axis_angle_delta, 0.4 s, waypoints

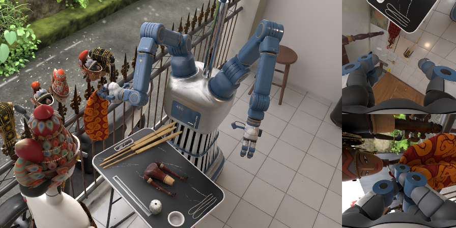R 517 -308 983, 2 -96 -28, 1 28 -96, 0, tips 0 2 112, 23 -4 112, -23 0 115. L 417 420 977, 40 14 -91, -85 -32 -42, 71, tips 0 48 116, 15 -46 118, -15 -46 118. Camera 1500 564 2086, -65 -32 -68, -53 84 11

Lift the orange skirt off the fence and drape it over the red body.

right position: 0.8 13.9 7.9; rotation: 0.98 -0.13 0.13 23.6; thumb: 0.0 1.3 -1.2; index: -0.8 -0.8 -0.6; middle: 0.8 -1.2 -0.9
left position: 0.0 0.0 0.0; gripper: 7.2; thumb: 0.0 0.0 0.0; index: 0.0 0.0 0.0; middle: 0.0 0.0 0.0
